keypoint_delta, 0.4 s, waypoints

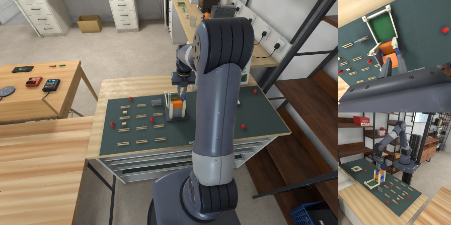R 67 563 553, -1 100 0, 100 1 7, 18. Base. Camera 747, 0 80 60, 100 0 0

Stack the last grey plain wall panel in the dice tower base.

R439480527504501519497501481 B500500500
